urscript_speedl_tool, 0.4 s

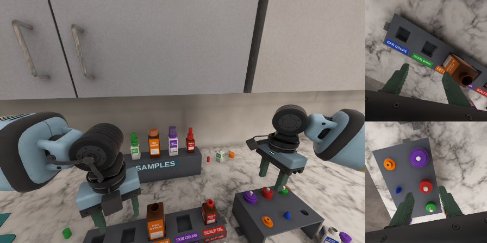R 283 312 305, 0 100 0, -21 0 98, 47. L -156 330 203, 0 100 1, 88 0 47, 64. Base. Camera 472, 0 34 94, 100 0 0

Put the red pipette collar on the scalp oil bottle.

speedl(in_tool([-0.007, -0.002, 0.094, 0.00, 0.02, 0.00]), a=5) # right
rq_move(145) # right
speedl(in_tool([0.000, 0.000, 0.000, 0.00, 0.00, 0.00]), a=5) # left
rq_move(107) # left
set_base([0.000, 0.000, 0.000])
